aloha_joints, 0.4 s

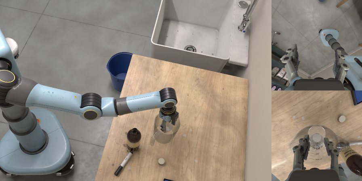R joints 61 33 39 9 -96 44, 586 -602 996, 6 -15 -99, -94 -34 0, 46. L joints 18 147 130 -33 73 -159, 268 331 1287, 0 0 -100, 0 -100 0, 104. Torso joints 497. Camera 80 -999 2307, 31 41 -85, 85 -53 5
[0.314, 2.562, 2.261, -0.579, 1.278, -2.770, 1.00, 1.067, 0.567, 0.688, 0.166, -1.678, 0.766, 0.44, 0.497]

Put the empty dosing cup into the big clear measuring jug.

[0.314, 2.563, 2.261, -0.578, 1.278, -2.770, 1.00, 1.063, 0.550, 0.541, 0.172, -1.540, 0.757, 0.40, 0.497]
